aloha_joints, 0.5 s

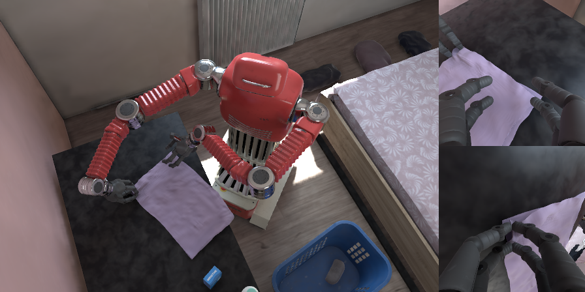R joints 93 39 -85 48 110 -106 -147, 592 -338 761, -40 34 -85, -82 28 50, 0, tips 18 -7 147, 18 7 148, -18 5 147, -18 -5 147. L joints 100 -8 -100 109 -135 63 -34, 378 -272 790, 36 -57 -74, -93 -32 -20, 60, tips 18 38 147, 18 -38 147, -18 -38 147, -18 39 147. Torso joints 267. Camera 992 244 2355, -43 -19 -88, -43 90 2
[1.746, -0.146, -1.749, 1.900, -2.352, 1.107, -0.600, 0.47, 0.018, 0.038, 0.147, 0.018, -0.038, 0.147, -0.018, -0.038, 0.147, -0.018, 0.039, 0.147, 1.618, 0.680, -1.486, 0.845, 1.920, -1.846, -2.558, 0.00, 0.018, -0.007, 0.147, 0.018, 0.007, 0.148, -0.018, 0.005, 0.147, -0.018, -0.005, 0.147, 0.267]

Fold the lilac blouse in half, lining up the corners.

[1.717, 0.007, -1.708, 2.039, -2.362, 1.117, -0.508, 0.47, 0.018, 0.038, 0.147, 0.018, -0.038, 0.147, -0.018, -0.038, 0.147, -0.018, 0.039, 0.147, 1.622, 0.677, -1.484, 0.835, 1.918, -1.854, -2.562, 0.00, 0.018, 0.022, 0.130, 0.018, -0.032, 0.120, -0.018, -0.031, 0.121, -0.018, 0.030, 0.122, 0.267]
